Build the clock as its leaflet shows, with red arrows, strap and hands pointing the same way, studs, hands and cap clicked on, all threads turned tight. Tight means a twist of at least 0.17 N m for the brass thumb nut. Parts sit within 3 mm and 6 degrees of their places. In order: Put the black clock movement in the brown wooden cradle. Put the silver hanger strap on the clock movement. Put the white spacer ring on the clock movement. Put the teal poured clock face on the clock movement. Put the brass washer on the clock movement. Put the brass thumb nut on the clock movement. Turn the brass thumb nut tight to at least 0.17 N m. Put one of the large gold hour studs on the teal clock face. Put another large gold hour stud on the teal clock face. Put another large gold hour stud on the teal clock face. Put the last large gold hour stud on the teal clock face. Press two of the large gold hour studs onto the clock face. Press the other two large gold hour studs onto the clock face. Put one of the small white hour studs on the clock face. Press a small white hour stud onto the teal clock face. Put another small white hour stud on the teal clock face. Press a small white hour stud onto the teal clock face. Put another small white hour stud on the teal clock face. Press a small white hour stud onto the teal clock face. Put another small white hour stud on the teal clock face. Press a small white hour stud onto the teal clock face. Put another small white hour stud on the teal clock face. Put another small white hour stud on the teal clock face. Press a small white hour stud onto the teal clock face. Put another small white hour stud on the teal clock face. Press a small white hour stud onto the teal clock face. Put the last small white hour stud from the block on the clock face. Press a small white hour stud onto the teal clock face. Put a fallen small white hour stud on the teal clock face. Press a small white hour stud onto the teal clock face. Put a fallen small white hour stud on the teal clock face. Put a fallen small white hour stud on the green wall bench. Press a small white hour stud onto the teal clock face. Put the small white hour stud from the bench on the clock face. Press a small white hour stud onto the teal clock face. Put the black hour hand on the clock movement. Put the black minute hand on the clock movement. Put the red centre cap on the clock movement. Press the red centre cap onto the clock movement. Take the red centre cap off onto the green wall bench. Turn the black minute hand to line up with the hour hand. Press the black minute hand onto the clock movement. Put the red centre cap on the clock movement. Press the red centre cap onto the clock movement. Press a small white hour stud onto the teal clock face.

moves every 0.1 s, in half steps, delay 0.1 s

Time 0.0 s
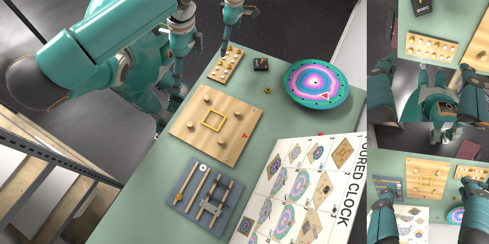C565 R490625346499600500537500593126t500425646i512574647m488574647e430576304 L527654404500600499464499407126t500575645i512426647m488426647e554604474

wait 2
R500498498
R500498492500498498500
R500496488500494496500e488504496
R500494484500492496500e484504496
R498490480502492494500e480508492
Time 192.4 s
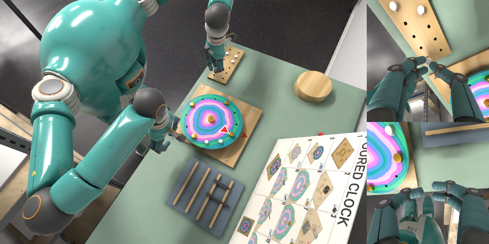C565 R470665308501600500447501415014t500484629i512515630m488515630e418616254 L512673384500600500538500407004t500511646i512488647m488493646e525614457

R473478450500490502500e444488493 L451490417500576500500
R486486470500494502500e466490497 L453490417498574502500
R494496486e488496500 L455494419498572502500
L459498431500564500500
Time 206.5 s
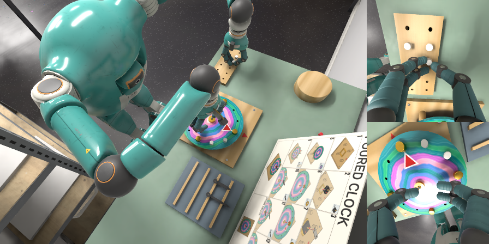C565 R505670328502600497427499432032t500475629i512524631m488524631e453621275 L533682400500600500586500449004t500514645i512491646m488496645e519616473

R508506512496480504500
hold
R500500500500500500500
hold
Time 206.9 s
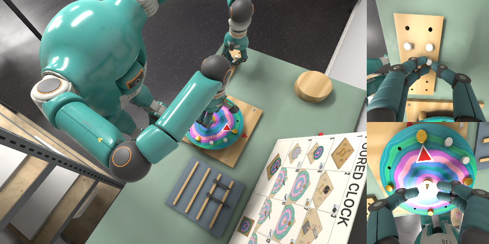C565 R508671331497600493441493420032t500475629i512524631m488524631e458621281 L533682400500600500586500449004t500514645i512491646m488496645e519616473

hold
R500508502500500502500
R500518502498500504500
R500524502
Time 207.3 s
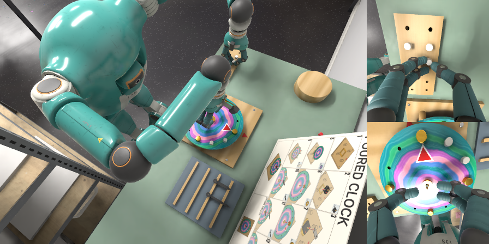C565 R508672331497600493441492420032t500475629i512524631m488524631e459621281 L533682400500600500586500449004t500514645i512491646m488496645e519616473

R500524500
R500522498
R500518500
R500510500
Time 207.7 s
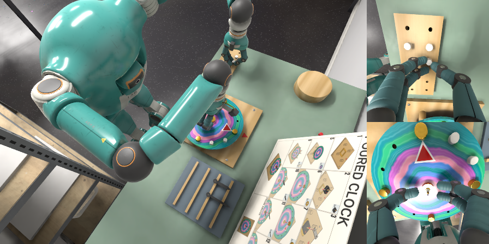C565 R507677331495600492441491420032t500475629i512524631m488524631e459624281 L533682400500600500586500449004t500514645i512491646m488496645e519616473

R500504500
hold
hold
Rt500506500i500496500m500495500
Rt500507500i500495500
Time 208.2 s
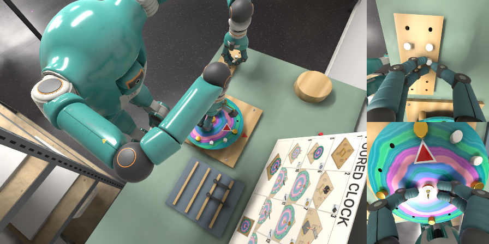C565 R507678332495600492441491420031t500475629i512524631m488524631e459625281 L533682400500600500586500449004t500514645i512491646m488496645e519616473

Ri500495500m500494500
Ri500495500m500494500
Rt500497500i500495500m500494500
Ri500495500m500494500
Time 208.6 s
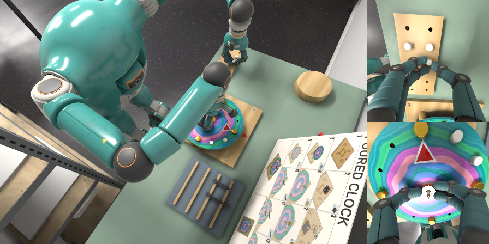C565 R507678332495600492441491420019t500481630i512518631m488517631e459625281 L533682400500600500586500449004t500514645i512491646m488496645e519616473

Ri500495500m500497500
Ri500495500m500500499
Ri500495500
Rt500504499i500498499m500497499
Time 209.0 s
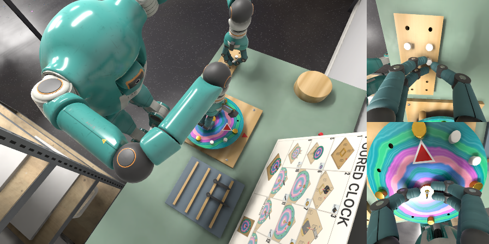C565 R507678331495600492441491420018t500478629i512513631m488514631e459625281 L533682400500600500586500449004t500514645i512491646m488496645e519616473

Rt500509497i500496497m500493497
hold
Rt500508496i500494496m500493496
Rt500509496i500493496m500491496
R500498500t500509495i500492495
R500494502
R502488504502500498500m500491495
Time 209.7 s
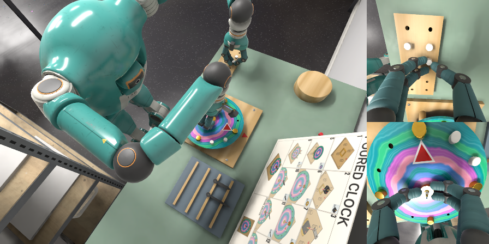C565 R507678331495600492441491420015t500481629i512512631m488514631e459625281 L533682400500600500586500449004t500514645i512491646m488496645e519616473

R506488510506498496500t500510495m500490494
R510492514510496496500t500511494i500491494m500489493
R508494516510494496500t500512494i500490494m500488493
R506494512508496496500t500513493i500489493m500487492
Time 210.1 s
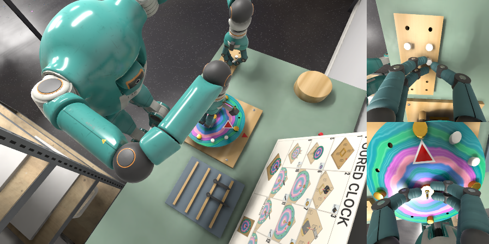C565 R509677333497600496442495419015t500481629i512512631m488514631e459625281 L533682400500600500586500449004t500514645i512491646m488496645e519616473

R504496506
hold
hold
hold
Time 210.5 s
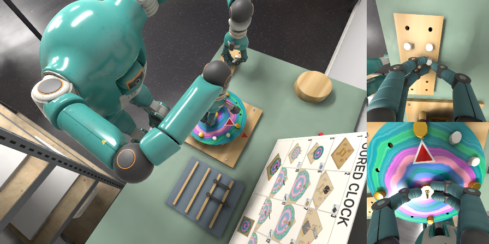C565 R510676335499600499443499418015t500481629i512512631m488514631e459625281 L533682400500600500586500449004t500514645i512491646m488496645e519616473

hold
R500502500496496504500
R498506498494496506500
R500510500496498504500
R500512500
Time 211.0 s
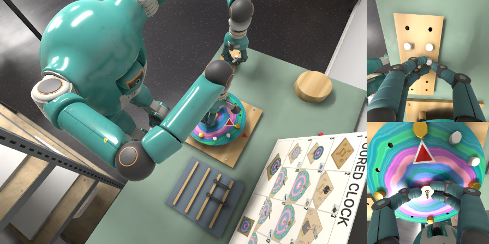C565 R509677335496600497445495417015t500481629i512512631m488514631e460625282 L533682400500600500586500449004t500514645i512491646m488496645e519616473

R500512500
R500510500
hold
hold
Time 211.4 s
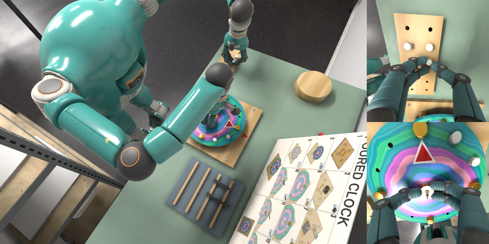C565 R509680335496600497445495417015t500481629i512512631m488514631e460626282 L533682400500600500586500449004t500514645i512491646m488496645e519616473

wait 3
R500502500t500506497i500494497m500493496
R500500500t500499500i500499500m500499500 L500498500
R500492500t500498500i500502500m500501500 L496482494500504500500
R500480500t500497500i500503500m500503500 L488464482500514500500
R498462498t500497500i500505500m500505500 L463464451500536500500
R490450492500498500500t500497500i500508500m500507500 L441476421500556500500
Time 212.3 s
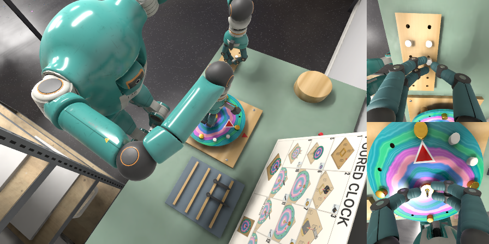C565 R509678335496600497445495417018t500479629i512514631m488515631e460625282 L532678398500600500584500445004t500514645i512491647m488496645e519615472

R459456463500496500500t500499500 L431482407500566500500
R427470433502496500500t500501500m500503499 L431484405500568500500e531498400
R411480419502496498500 L429484405500568500500
R407480417502494498500 L429484403500570500500i500506498m500501500
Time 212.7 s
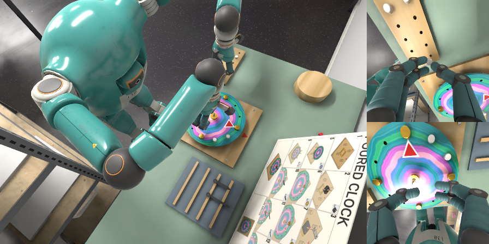C565 R501669327497600497447496416027t500477629i512521631m488521631e453621274 L518673380500600500551500414004t500514645i512491647m488496645e526616454

R407482417502494500500 L429484405500570502500
R407480417502494500500 L431486405500568502500
R407480417502494500500e375480446 L431488403498568500500e490498384
R409480417502494500500e369474458 L431492405498568500500e480494386
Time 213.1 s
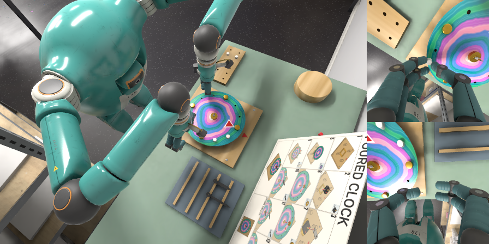C565 R481665310499600499450498413026t500478629i512521631m488521630e429619258 L503670359500600500501500400003t500514645i512491647m488497645e528616429

R417482423500494500500 L437500415500562500500
R425484431500496500500 L445506427500554500500
R445488449500498500500 L463514451498538500500
R466492469500498500500 L480514472498522500500
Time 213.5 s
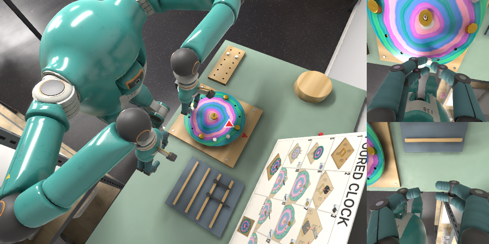C565 R463661293500600500454500411026t500478629i512521631m488521630e402614251 L489669340500600501456501410003t500514645i512491647m488497645e523616406

R484496486 L492510490
hold
hold
hold
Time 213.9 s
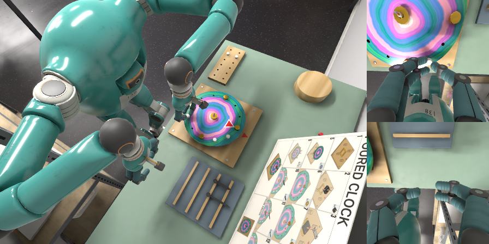C565 R458660289500600500455500411026t500478629i512521631m488521630e393612251 L486671336500600500447500415003t500514645i512491647m488497645e522617402

hold
L504506504
L506510506
L504514504
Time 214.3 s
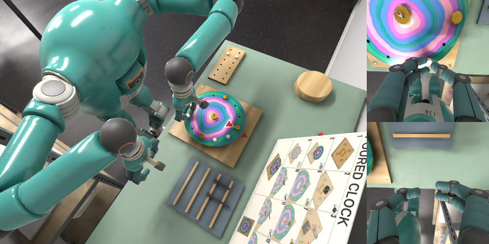C565 R458660289500600500455500411026t500478629i512521631m488521630e394612251 L486672337500600500447500415003t500514645i512491647m488497645e522618402

L502514502
L500510500
hold
hold
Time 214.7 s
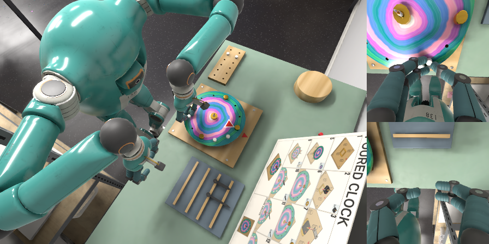C565 R458660289500600500455500411026t500478629i512521631m488521630e394612251 L487675337500600500447500415003t500514645i512491647m488497645e522619403

Rt500505500i500494499m500495500 Lt500498500i500504499
Lt500501500i500501500
Lt500502500i500499500m500498500
Rt500505498i500496498m500497498 Lt500503500i500497500m500497500
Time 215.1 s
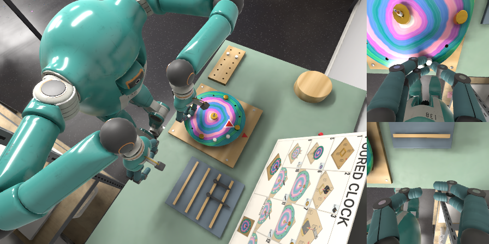C565 R458660289500600500455500411018t500482629i512517630m488517630e394612251 L486674337500600500447500415004t500515645i512490647m488497645e522619403

Rt500501500i500499500m500499500 Lt500504500i500496500m500495500
Rt500503498i500496498m500495498 Lt500504500i500496500
Rt500509495i500490496m500490496 Lt500501500i500496500m500497500
Rt500499501i500501501m500501501 Lt500498500i500496500
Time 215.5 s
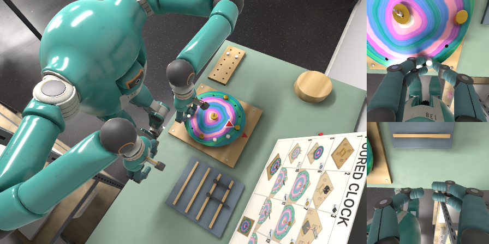C565 R458660289500600500455500411011t500485628i512514629m488514629e394612251 L486675337500600500447500415012t500519645i512487647m488493645e522619403

L500494500
L500486500i500499500
R506504510 L506476506500496500500i500498500m500494501
R516510526500498500500 L514470518500490500500i500499500m500493501
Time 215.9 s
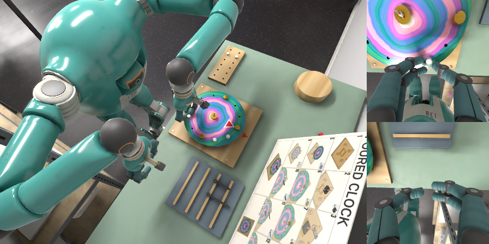C565 R458660289500600500454500411014t500484629i512515630m488515630e394612251 L486673337500600500447500415012t500517645i512484647m488491645e522619403

R531516550 L531478542500474500500t500501500
R547524571502496500500 L553494571500452500500m500496501
R557530585502494500500e610522514 L569506593500438500500
R559530591500494500500e614518524 L572510601500434500500
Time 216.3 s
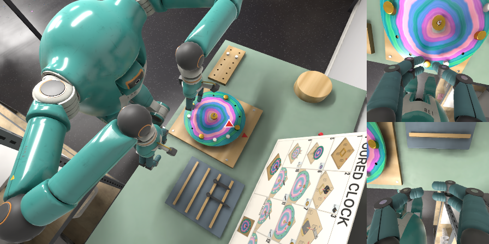C565 R466664301500600501457500410015t500484629i512515630m488516630e407616251 L495669349500600500471500404016t500517645i512484647m488485646e526616413

R557530591500496500500 L572512601500434500500m500499500
R557530591500496500500 L571512599502432500500
R553530585500494500500 L571514599502432500500
R549526577 L573512599500434500500e480492616
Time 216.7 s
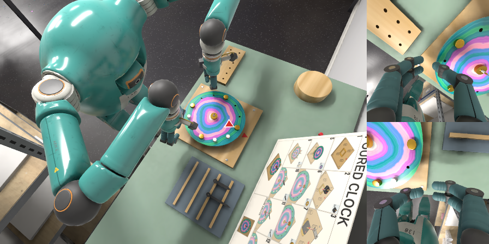C565 R479671320499600500460499408015t500484629i512515630m488516630e432621259 L511672370500600500522500402017t500517645i512484647m488484647e528617440

R537522559502498498500 L573512599500434500500e472490610
R523518536502498498500 L571512599502434500500e466492603
R512512518 L567512595502436500500
L561512585500442500500
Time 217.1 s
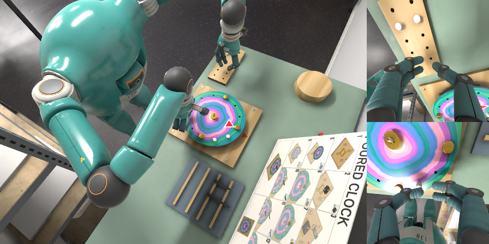C565 R486675332500600500462500407015t500484629i512515630m488516630e446625267 L527675392500600500566500425017t500517645i512484647m488483647e522615464

L551510569500454500500
L535506547502470500500
L518502526502482498500
L508500510
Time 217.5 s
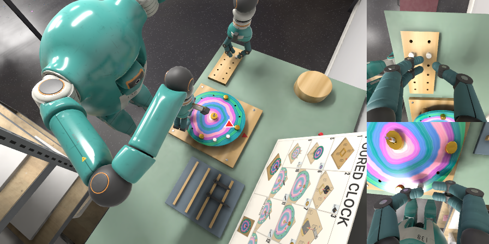C565 R486676332500600500462500407015t500484629i512515630m488516630e447625268 L536676405499600500585500448017t500517645i512484647m488483647e516615477

hold
hold
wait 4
L498500498
hold
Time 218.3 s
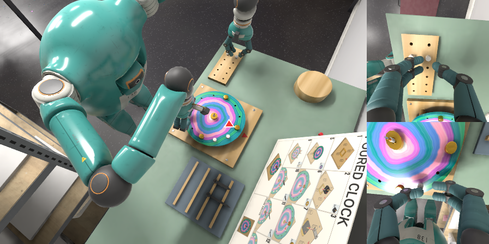C565 R486676332500600500462500407015t500484629i512515630m488516630e447625268 L537676406500600500586500449017t500517645i512484647m488483647e515615478

hold
hold
R500510500 L502512498500502502500
R500520500 L504522498
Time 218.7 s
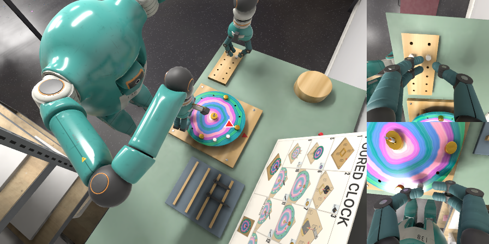C565 R486676332500600500462500407015t500484629i512515630m488516630e447625268 L537677406500600500586500449017t500517645i512484647m488483647e516615477

R500524500 L502526498500502500500
R498522500 L500520500
R498526498 L500512500
R498530496t500498504 L500504500
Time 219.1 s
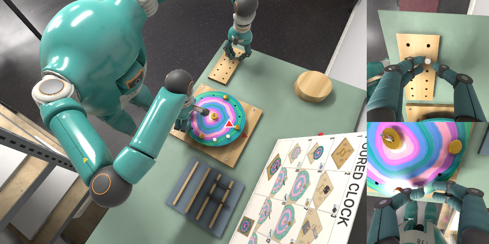C565 R486679332501600501462501407013t500486626i512515630m488516630e446627268 L537681406500600500586500448017t500517645i512484647m488483647e516616477

R496528494t500497506
Rt500495508
R496524492t500495509
Rt500494510
Rt500493511
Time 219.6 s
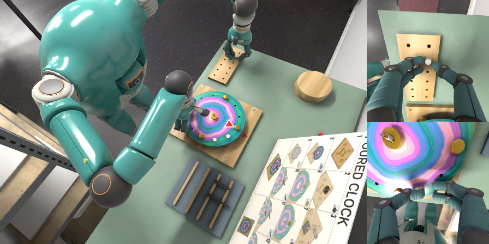C565 R486680333502600502463502407012t500486624i512515630m488516630e446628268 L537681406500600500586500448017t500517645i512484647m488484647e516616477

R496524492496500504500t500492512
hold
Rt500491511
R496528494t500490512
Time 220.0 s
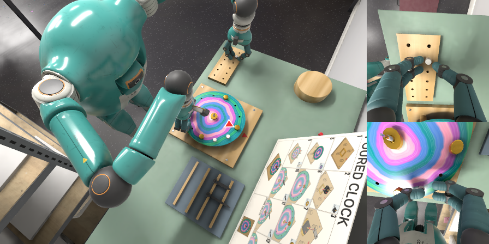C565 R486679333502600502463502407012t500486626i512515630m488516630e446628268 L537681406500600500586500448017t500517645i512484647m488484647e516616477

hold
Rt500489512 L504500498
Rt500488512 L506502496
Rt500487512
Rt500487512
Rt500486512
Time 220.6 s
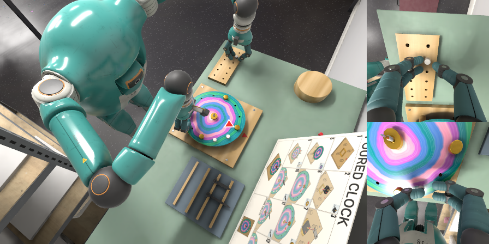C565 R486679332502600502463502407013t500486627i512515630m488516630e446627267 L537681406500600500586500448017t500517645i512483647m488483647e517617477

Rt500486512
Rt500486512 Lt500496500i500505500m500505500
hold
Rt500485512 Lt500496500i500505500m500505500
Lt500496500i500505500m500505500
Rt500485511 Lt500496501i500501500m500505500
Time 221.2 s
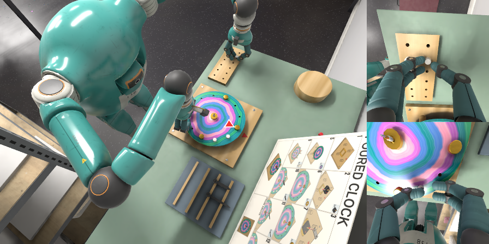C565 R486678332502600502463502407013t500485628i512515630m488516630e446627267 L537681405500600500586500448010t500514645i512487647m488488647e517617477

Lt500496501m500505500
Rt500485511 Lt500501500m500505500
Rt500485511 L502502500t500498498i500504498m500501499
Lt500495497i500507497m500502498
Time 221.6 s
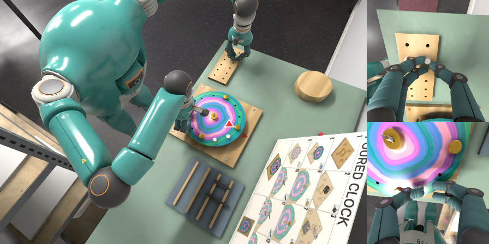C565 R486679332502600502463502407014t500485628i512515630m488516630e446627267 L537681405500600500586500448004t500511646i512487647m488493647e517617477

hold
R498518496t500484510 L502496498t500496499i500505499
R498494496 L502488498t500498500i500504499m500499501
R492480488 L500480494500504500500
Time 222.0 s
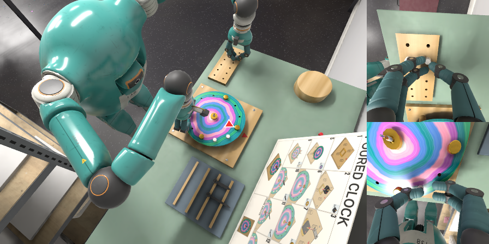C565 R486678332502600502463502407015t500483629i512515630m488516630e446627267 L537681405500600500586500448002t500510645i512488647m488495645e516617477

R482478472t500489506 L492472484500510500500
R463478445498502500500t500500499e443474463 L475472458500524500500
R447474417500504500500t500511494 L455480425500540500500e529494442
R441470401500506500500t500512492 L443486405500552500500
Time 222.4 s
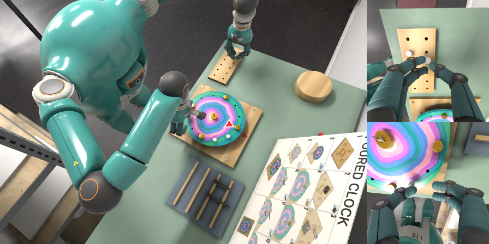C565 R482674325500600500462500407028t500470637i512515630m488516630e440623263 L535676401500600500580500441003t500511646i512488647m488494646e518616474

R436470397500506502500t500509494 L438486399500556500500
R436468397498506502500t500505497 L438486399500558502500
R436470397t500502499 L440488399500558502500
R439470401498504500500 L440488399500558500500
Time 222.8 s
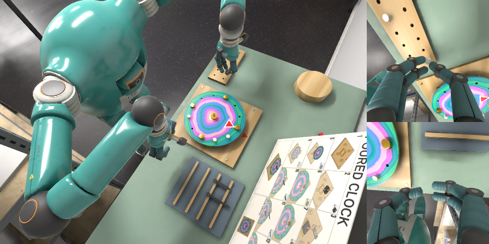C565 R468667304500600501458501409016t500482630i512515630m488516630e414618252 L522672380500600500550500413003t500511646i512488647m488494646e526616454

R443472409500504500500e382466500 L438490397498558500500e510498384
R455478427500504502500e410470507 L438494399498558500500e500498388
R469484448 L438498399498558500500e490500382
R484494472498502500500 L440502399500558500500
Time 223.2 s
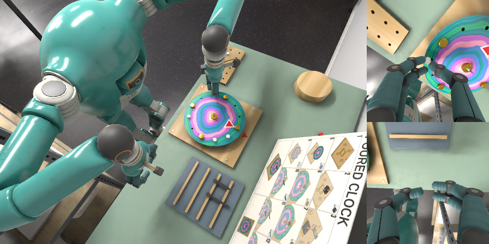C565 R456660284500600501455501411015t500483630i512515630m488516630e389611252 L508670357500600500508500400003t500511646i512488647m488494646e528616429

L442500399500558500500
L443502403500554500500
L449500413498548500500
L459502433498538500500
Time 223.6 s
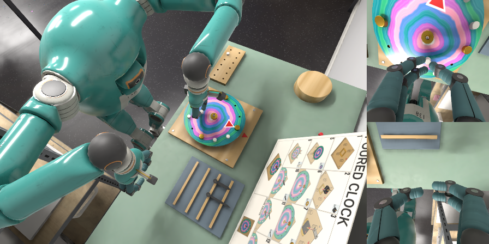C565 R454660281500600500455500411015t500483630i512515630m488516630e385610252 L496670336500600501466501406003t500511646i512488647m488494646e523617405

L473506456498526500500
L488508478498514500500
hold
L500502500
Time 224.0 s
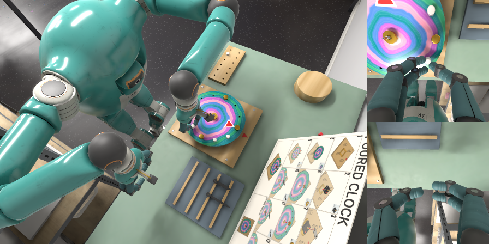C565 R454660281500600500455500411015t500483630i512515630m488516630e385610252 L489671325500600500447500415003t500511646i512488647m488494646e518618394

R500500500
hold
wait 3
L498500502
hold
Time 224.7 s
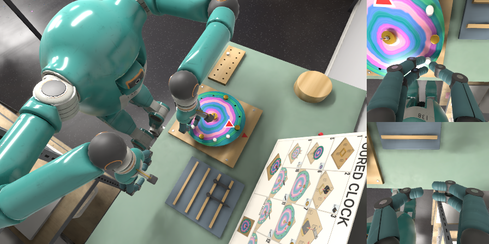C565 R454660281500600500455500411015t500483630i512515630m488516630e385610252 L489671325500600500447500415003t500511646i512488647m488494646e518618394

hold
hold
L496508502
L492514502
L492516502
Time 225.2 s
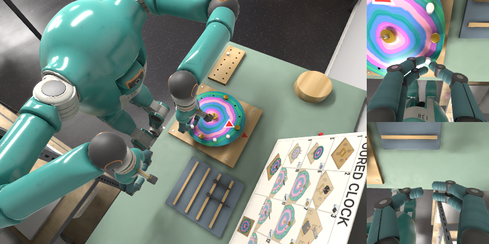C565 R454660281500600500455500411015t500483630i512515630m488516630e385610252 L488672326500600500447500415003t500511646i512488647m488494646e518618394

L496514500
L500510500
hold
hold
